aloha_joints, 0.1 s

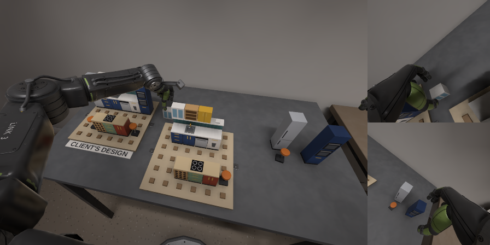R joints 117 80 -96 110 -97 75 -150, 463 -387 298, 1 1 -100, 100 0 1, 74, tips 15 3 124, 24 91 125, 6 91 125, -10 40 66, -21 39 60. L joints 85 37 -97 76 61 -52 49, 647 209 89, 0 1 -100, -100 3 0, 56, tips 15 -11 125, 24 -82 125, 6 -82 125, -10 -40 66, -21 -39 60. Torso joints 457. Base. Head 12 47. Camera 101 15 575, 66 14 -73, 21 -98 0
[1.484, 0.642, -1.689, 1.318, 1.059, -0.913, 0.860, 0.59, 0.015, -0.011, 0.125, 0.024, -0.082, 0.125, 0.006, -0.082, 0.125, -0.010, -0.040, 0.066, -0.021, -0.039, 0.060, 2.050, 1.402, -1.671, 1.912, -1.689, 1.315, -2.610, 0.77, 0.015, 0.003, 0.124, 0.024, 0.091, 0.125, 0.006, 0.091, 0.125, -0.010, 0.040, 0.066, -0.021, 0.039, 0.060, 0.457, 0.000, 0.000, 0.000, 0.210, 0.821]

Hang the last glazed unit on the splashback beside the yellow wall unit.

[1.464, 0.641, -1.686, 1.306, 1.060, -0.884, 0.840, 0.52, 0.015, -0.016, 0.125, 0.024, -0.077, 0.125, 0.006, -0.077, 0.125, -0.010, -0.041, 0.065, -0.021, -0.039, 0.060, 2.050, 1.401, -1.671, 1.911, -1.689, 1.315, -2.610, 0.77, 0.015, 0.002, 0.125, 0.024, 0.092, 0.126, 0.006, 0.091, 0.125, -0.010, 0.040, 0.066, -0.021, 0.039, 0.060, 0.457, 0.000, 0.000, 0.000, 0.210, 0.821]
